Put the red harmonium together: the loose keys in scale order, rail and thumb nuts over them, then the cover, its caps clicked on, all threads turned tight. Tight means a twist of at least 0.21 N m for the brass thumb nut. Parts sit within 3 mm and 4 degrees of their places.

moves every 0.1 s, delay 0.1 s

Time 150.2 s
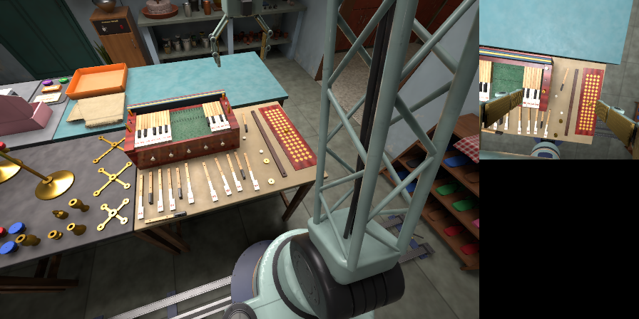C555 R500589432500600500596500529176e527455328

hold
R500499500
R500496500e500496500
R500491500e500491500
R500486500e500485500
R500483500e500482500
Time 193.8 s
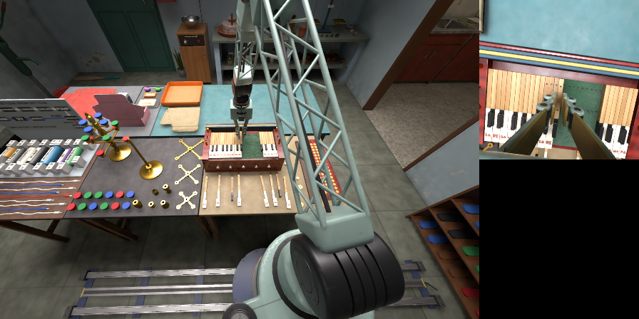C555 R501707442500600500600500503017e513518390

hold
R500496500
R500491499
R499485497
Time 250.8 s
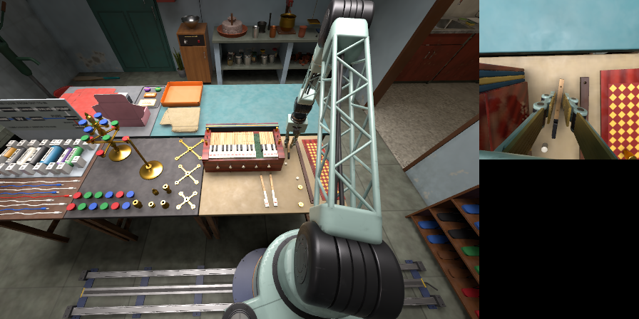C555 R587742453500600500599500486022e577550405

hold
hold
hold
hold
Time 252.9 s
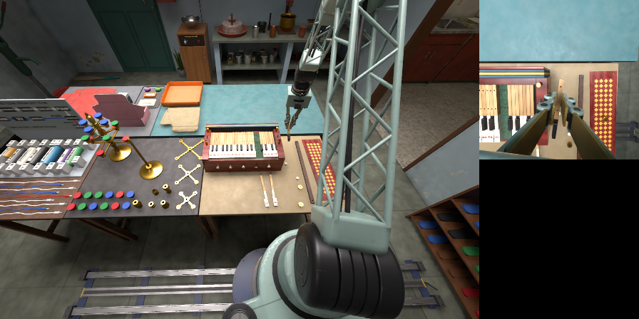C555 R573691451500600501599500490011e564507387

R445503492498496501500
R444511493499496501500
R445515492500496502500
R446516492500496502500
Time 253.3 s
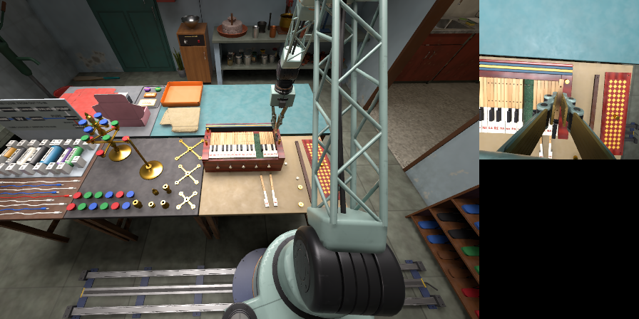C555 R548691447501600500600499496011e545506387

R447517492500495502500
R453515493500496501500
R462514495500497501500
R477514497
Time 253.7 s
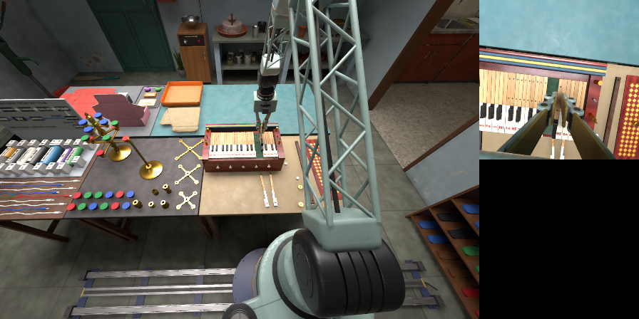C555 R528697444502600500600498502011e531510388

R489515498
R498510499
hold
hold
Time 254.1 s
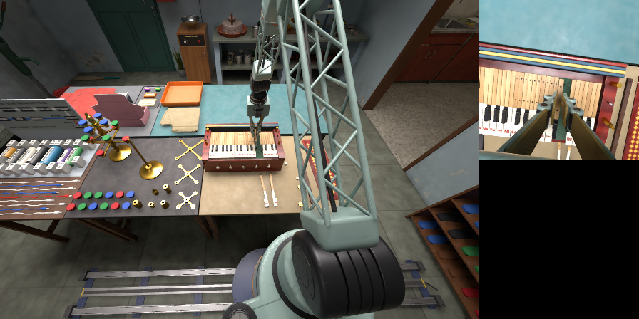C555 R523702443500600499600500503011e529513390

hold
hold
R500502500
R500505501
R500506501
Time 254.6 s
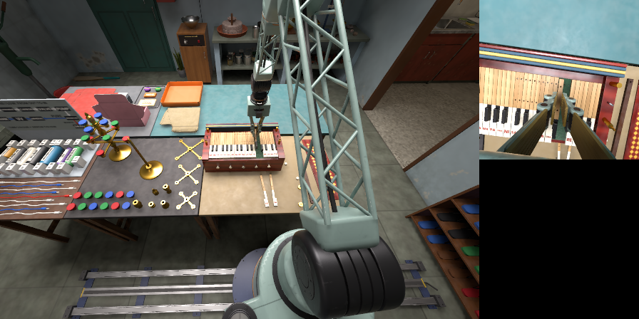C555 R523703443500600500600500503011e530513391

R500505500
R500505500
R500505500
R500505500
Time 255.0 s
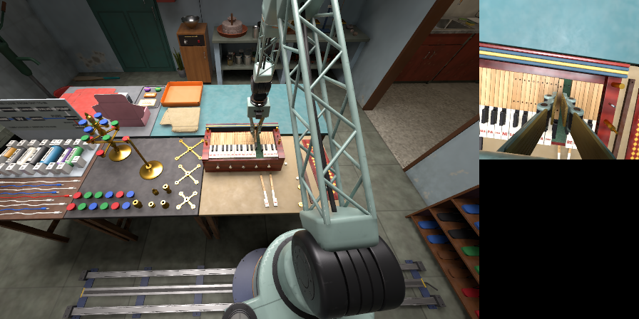C555 R523705443500600500600500503011e530515391

R499504500
R499504500
R499503500
R500502500
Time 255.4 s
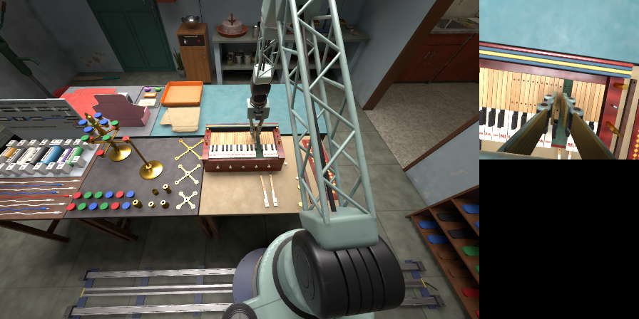C555 R523707443500600499600500503011e529516392

hold
hold
hold
R500499500500500500511
hold
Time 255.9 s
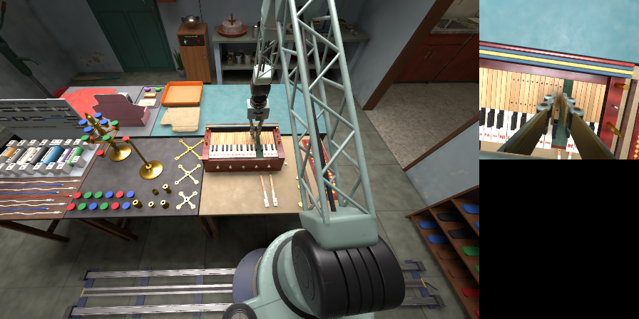C555 R523707443500600500600500503011e529517392

hold
hold
hold
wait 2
R500496500
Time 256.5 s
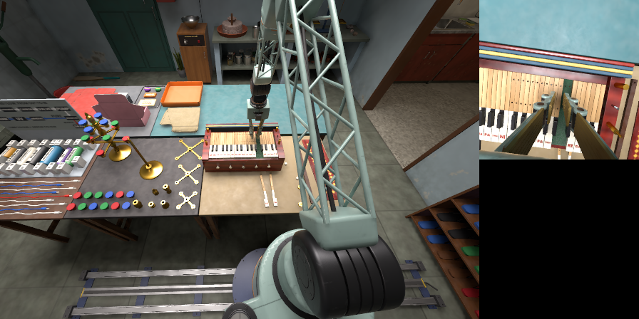C555 R523707443500600500600500503022e529516392

R500491500
R500486497
R501485492
R503489481500499500500
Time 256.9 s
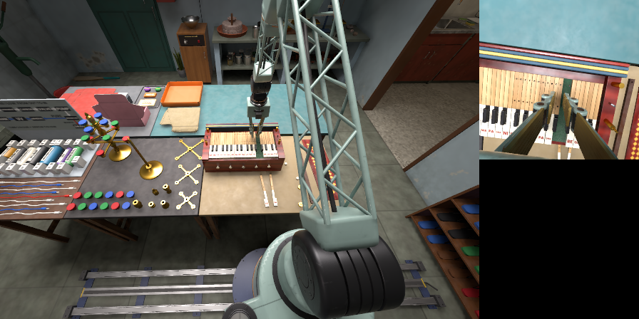C555 R523702442500600500600500503022e530512390

R506493470500498500500
R508498459500498500500
R509501451499498500500
R509502448499498500500
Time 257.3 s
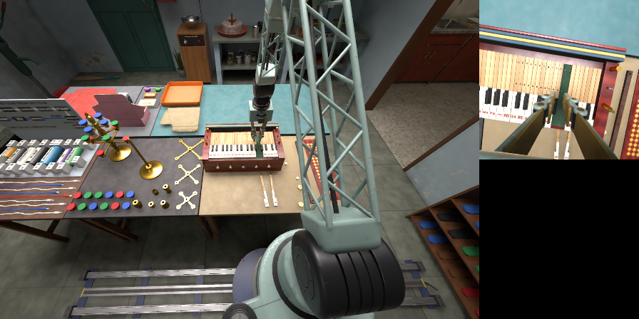C555 R526701426500600501600500506022e531505385

R509502446499497500500
R509503447
R509505447498498500500
R509512449498497499500
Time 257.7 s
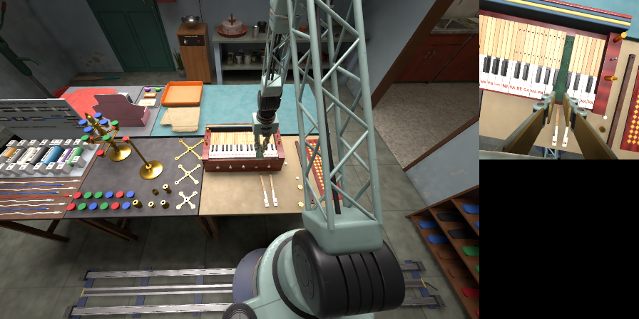C555 R530702404500600502600500509022e533501383

R508518450498497499500
R507527454498498500500
R506534460498498500500
R506542469
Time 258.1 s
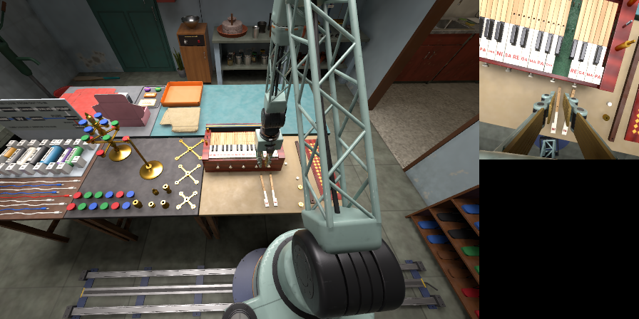C555 R533712385500600501599500513022e533510389

R504547478
R502546486
R501542493499499500500
R500531497
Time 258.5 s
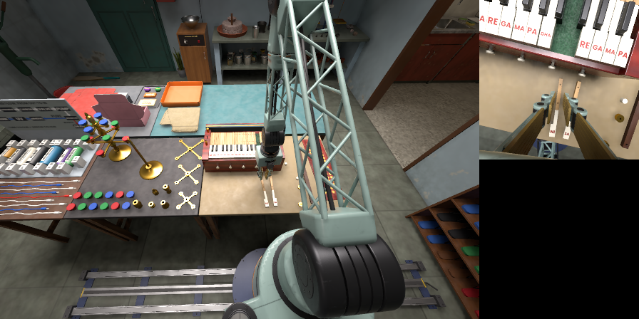C555 R535731378500600500599500514022e533531400

R501520499
R500509500
hold
hold
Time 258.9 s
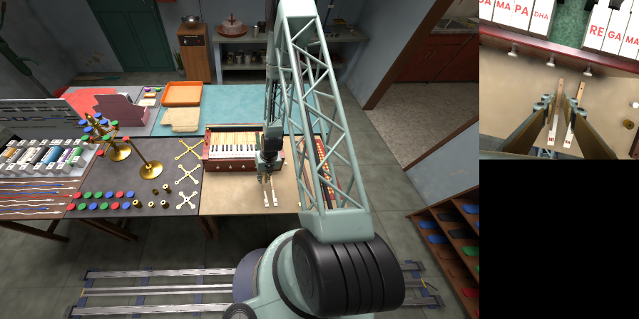C555 R535737378500600500599500514022e533537403

hold
R500506500
R500512501
R500514500
R500510500
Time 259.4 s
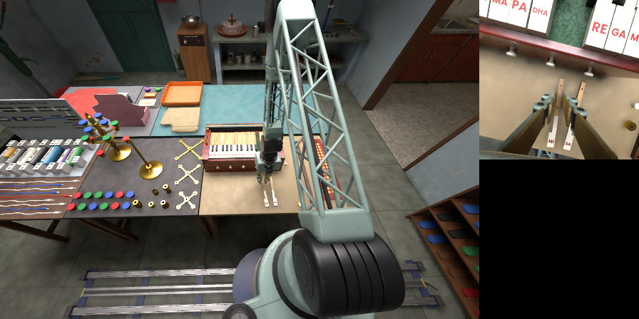C555 R535739378500600500599500514022e533539404

R500505500
hold
hold
R500500500500501500478
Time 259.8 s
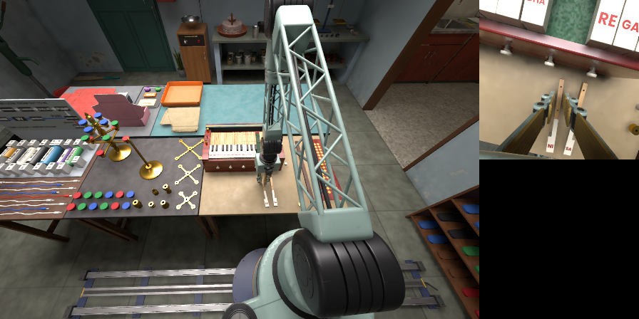C555 R535742378500600500599500514022e532542405

hold
hold
hold
hold
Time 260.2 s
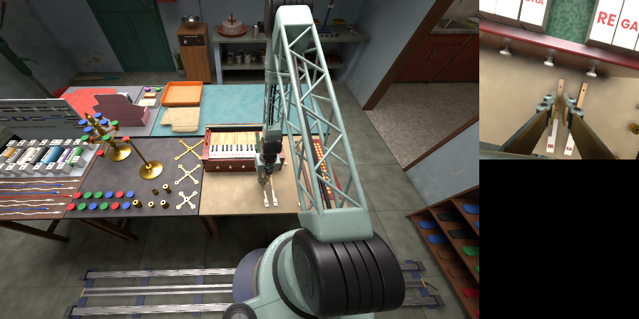C555 R535742378500600500599500513011e532542405

hold
R500499500
R500494500
R500488500
R500484500
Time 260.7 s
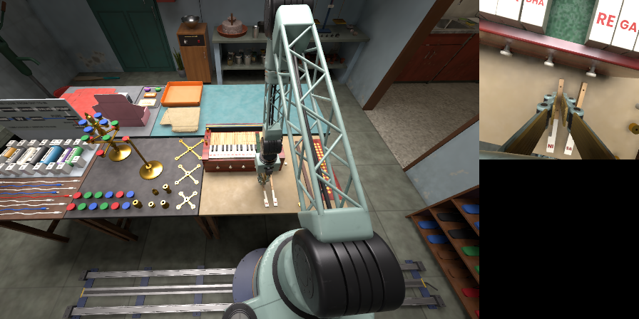C555 R535740378500600500599500513011e533540404

R500480500
R500469501
R500457504
R499448508
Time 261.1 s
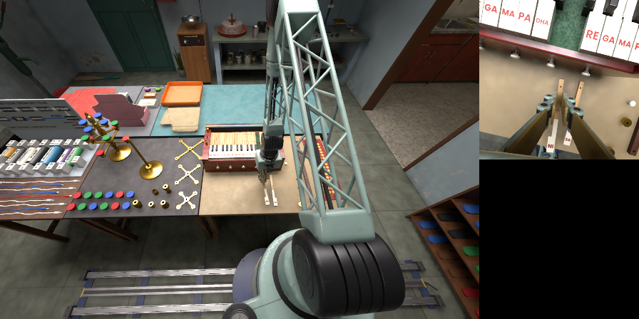C555 R535732378500600501599500513011e533531400

R499445512
R498446520499501500500
R497450528
R495459538499502500500
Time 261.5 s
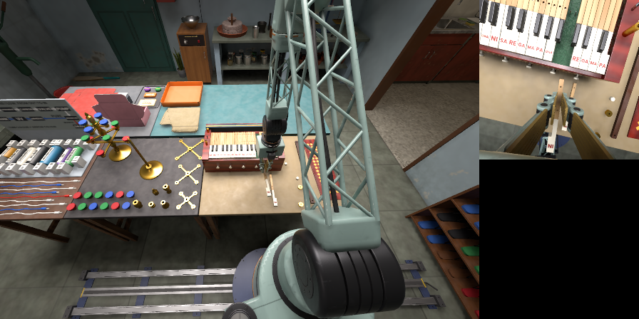C555 R534707385500600501599500512011e534502384

R494467546
R493480553500502500500
R493491558501503500500
R493501560501503500500
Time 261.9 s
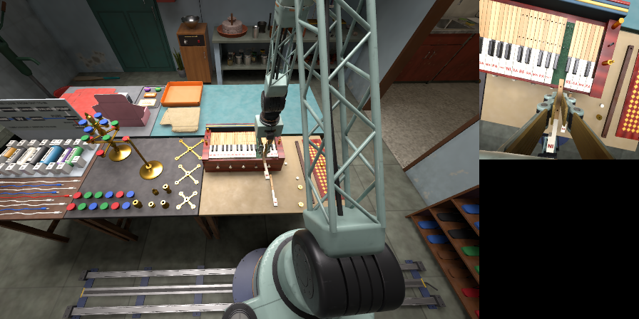C555 R532696401500600499599500510011e534495379

R493505560502502500500
R493507559502502500500
R493507557503503500500
R494507550
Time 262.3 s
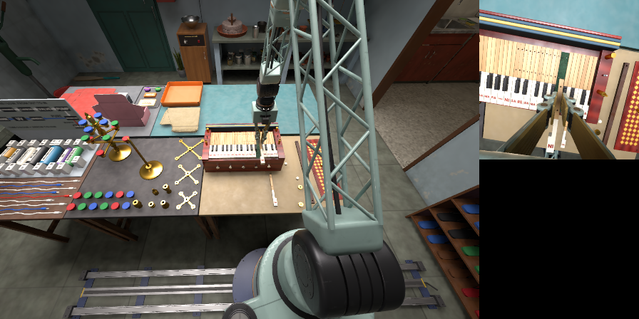C555 R529697428500600497600500506011e533505385

R495508541503502500500
R497511525
R498513512
R500510503
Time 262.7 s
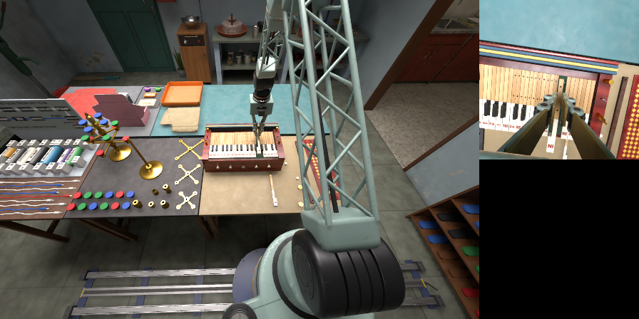C555 R527701443501600498600499503011e532512390

hold
hold
hold
hold
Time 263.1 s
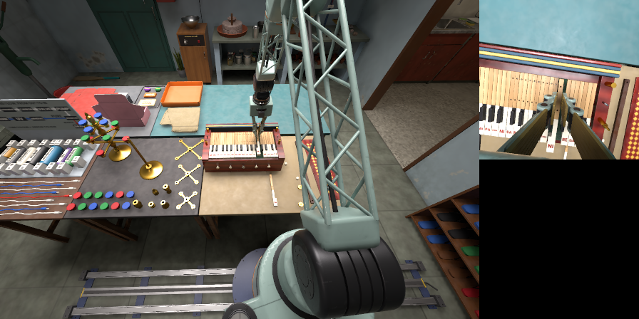C555 R527702443500600500600500503011e532512390

R500503500
R500505500
R500506500
R500505500
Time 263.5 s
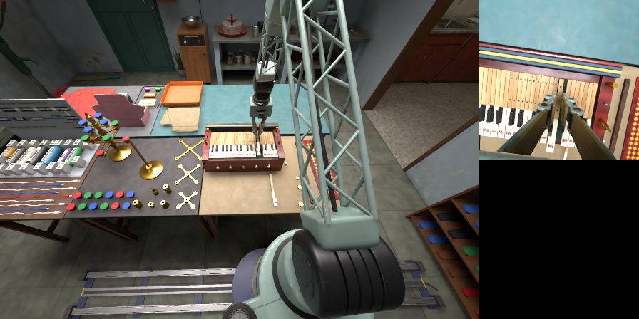C555 R527704443500600500600500503011e532514391

R500505500
R500506500
R499505500500501501500
R499504500
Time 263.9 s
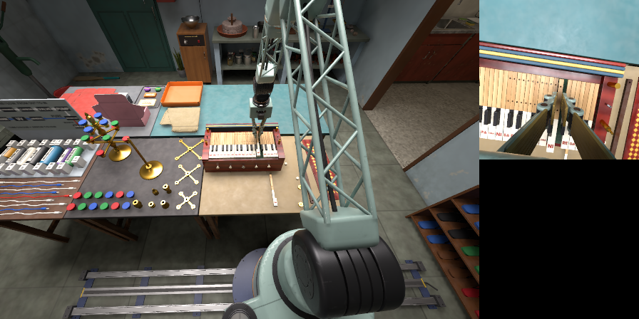C555 R527706443500600500600500503011e532515392

R499503500
R500503500
R500502500
hold
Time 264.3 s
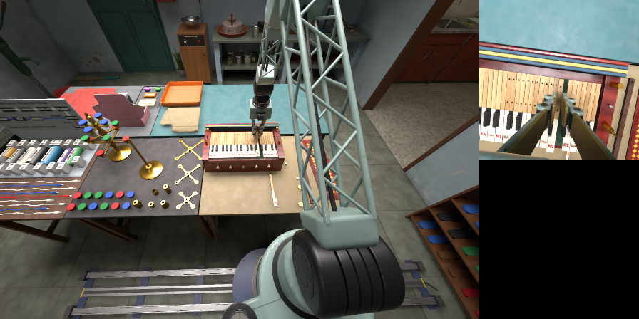C555 R526707443500600500600500502011e532516393

hold
R500500500500500499511
hold
R499500500500500500500
hold
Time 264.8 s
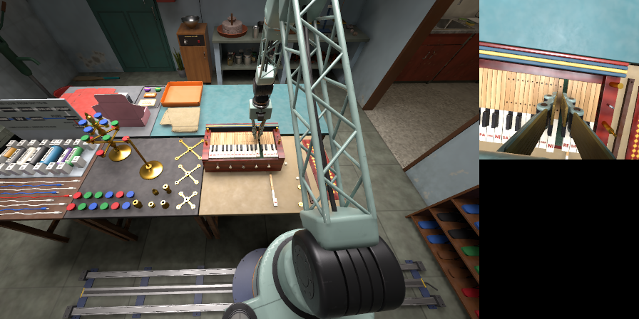C555 R526707443500600500600500502021e532516393

R500499500
R500496500
R501491499
R501486497
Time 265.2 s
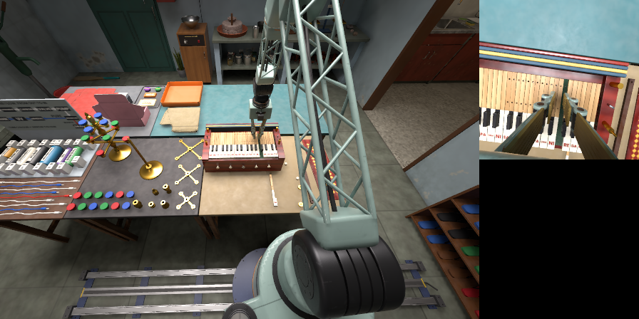C555 R526707443500600500600500502022e532516392

R503484493
R506489482
R510494471
R514499459
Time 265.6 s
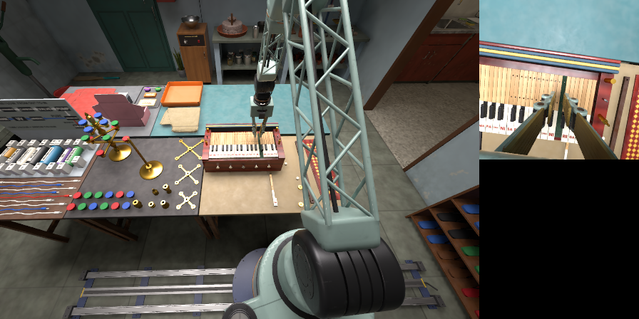C555 R528701438500600500600500502022e533508388

R517500452
R518501449
R518502448
R518504448
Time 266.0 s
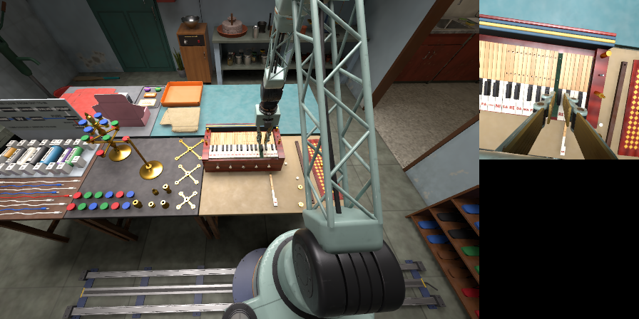C555 R534701421500600501600500502022e537504385

R518505448
R517511450
R516517452
R515526456
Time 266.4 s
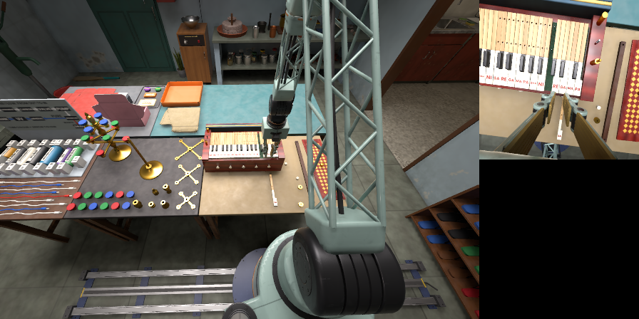C555 R542703400500600502600500502022e542502384

R514534461
R511542469
R508547478
R505547486
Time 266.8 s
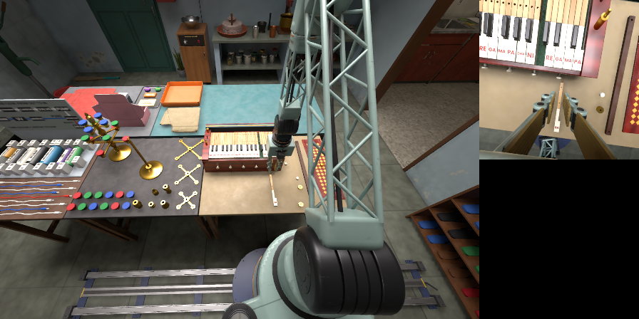C555 R547717384499600501600501503022e548514392

R503542493
R500531497
R500520500
R500510500
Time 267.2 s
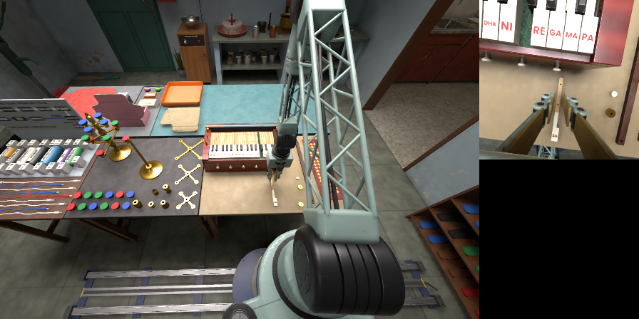C555 R549735380500600500600500503022e549535403

hold
hold
hold
R500506500
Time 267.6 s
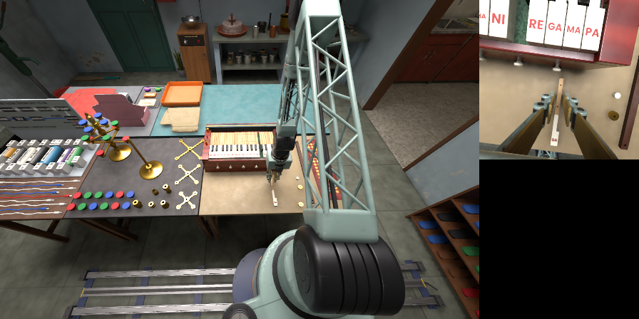C555 R549737380500600500600500503022e549536403

R500512500
R500514500
R500510501
R500505501
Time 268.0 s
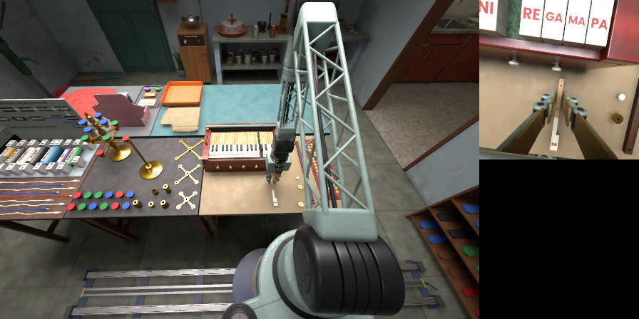C555 R549741380500600500600500502022e549541405

hold
hold
R500500499500500500478
hold
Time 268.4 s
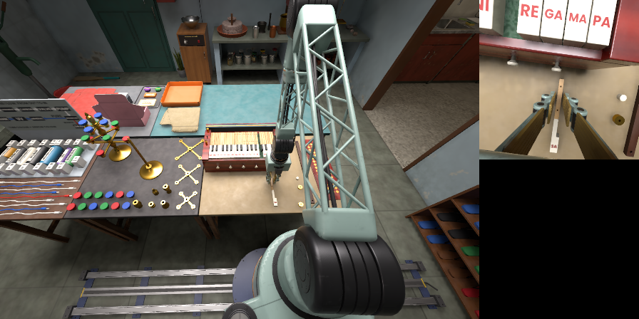C555 R549742380500600500600500502022e549542405

hold
hold
hold
hold
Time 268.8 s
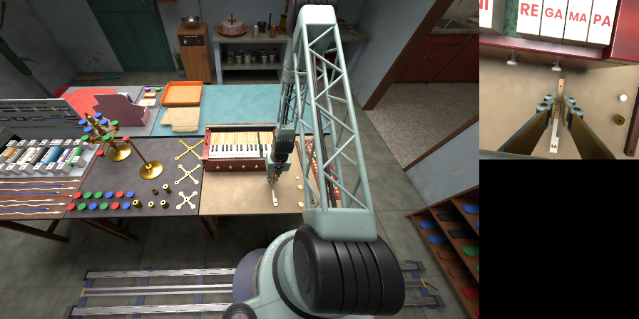C555 R549742380500600500600500502011e549542405

R500498500
R500490500
R500480500
R500467500
R500457501
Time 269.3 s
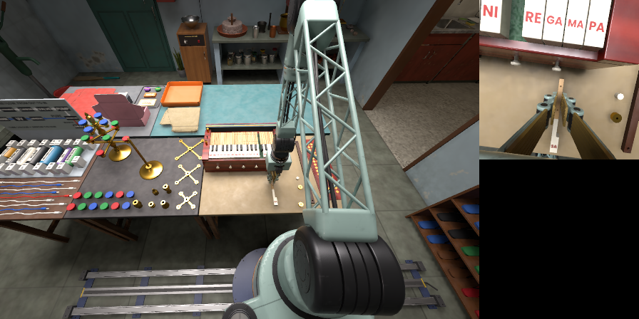C555 R549738380500600500600500502011e549538404

R499450501
R499447502
R497447509
R495450518
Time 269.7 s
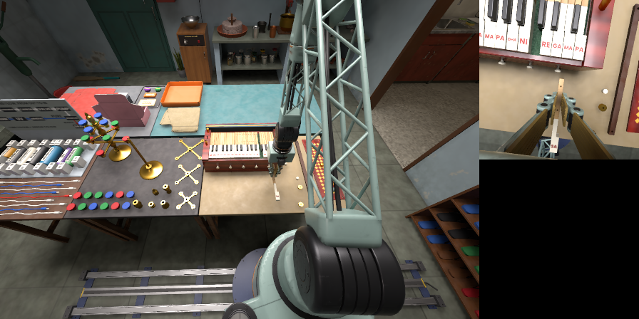C555 R549715380500600501600500502011e548510390

R491459530
R488469541
R486481548
R485490553
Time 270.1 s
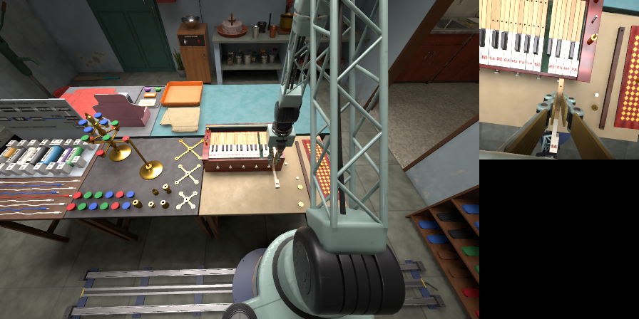C555 R545700391500600500600500502011e545498381

R484496554
R484498554
R484499553
R484499554
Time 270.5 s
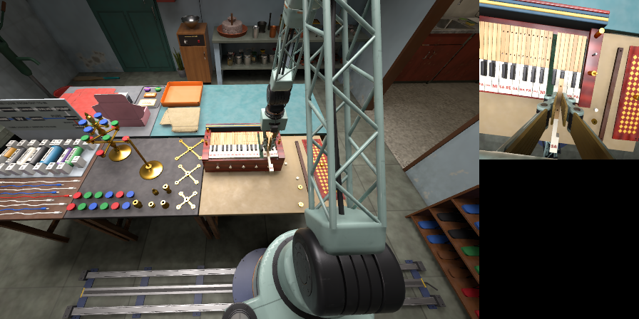C555 R539697413500600498600500502011e540499382

R484499552
R485500549
R488504542
R491508531
